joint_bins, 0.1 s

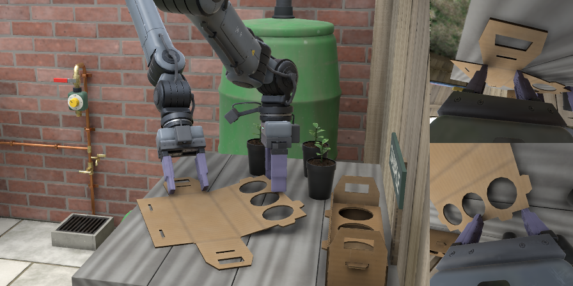R joints -10 4 -44 73 26 -70 38, 231 -89 35, -4 -16 -99, 30 94 -16, 84. L joints -2 25 -78 72 -11 -7 -8, 68 -16 21, -4 -66 -75, 100 -5 0, 58. Torso joints 764. Base. Camera -243 -1081 439, 31 91 -28, 94 -33 0

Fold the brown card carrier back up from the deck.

128 132 122 137 134 121 127 227 128 128 128 128 128 128 128 157 128 128 128 128
